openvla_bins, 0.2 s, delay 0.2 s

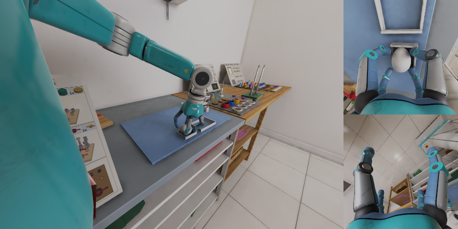R 506 25 -179, 0 91 42, -64 -33 70, 126, tips 0 -73 123, 72 0 123, 0 72 123, -72 0 123. L 62 55 482, -17 84 52, 97 23 -5, 56, tips 0 34 123, 35 0 123, 0 -35 123, -35 0 123. Base. Head 50 25. Camera 292, 0 -91 -42

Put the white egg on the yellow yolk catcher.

128 128 128 128 128 128 255 128 128 128 128 128 128 128 128 128 128 128 128 128 128 128 128 128 128 73 128 127 126 125 128 126 128 131 126 131 128 126 128 128 128 128 128
